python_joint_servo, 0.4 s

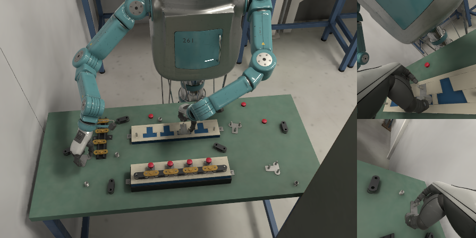R joints 29 49 -20 91 22 -79 55, 520 -480 69, -1 -2 -100, 75 -66 1, 24, tips 15 20 124, 15 74 125, 6 45 63. L joints 76 -1 -93 63 112 -76 -96, 381 -76 55, 4 -6 -100, 88 48 0, 34, tips 15 -13 124, 15 -80 125, 6 -44 70. Torso joints 369. Base. Camera 1254 -188 1170, -63 6 -78, 10 100 -1
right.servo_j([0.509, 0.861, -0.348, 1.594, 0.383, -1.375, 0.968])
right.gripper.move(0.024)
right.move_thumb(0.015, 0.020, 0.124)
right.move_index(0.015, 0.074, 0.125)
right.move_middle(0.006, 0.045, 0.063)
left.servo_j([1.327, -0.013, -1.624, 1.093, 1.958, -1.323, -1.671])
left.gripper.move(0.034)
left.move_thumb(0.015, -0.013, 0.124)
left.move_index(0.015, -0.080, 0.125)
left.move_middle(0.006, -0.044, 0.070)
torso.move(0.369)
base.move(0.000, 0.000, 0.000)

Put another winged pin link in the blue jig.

right.servo_j([0.410, 0.961, -0.332, 1.694, 0.561, -1.210, 0.740])
right.gripper.move(0.009)
right.move_thumb(0.015, 0.030, 0.122)
right.move_index(0.016, 0.064, 0.123)
left.servo_j([1.343, 0.132, -1.632, 1.299, 1.936, -1.165, -1.420])
left.move_middle(0.006, -0.044, 0.074)
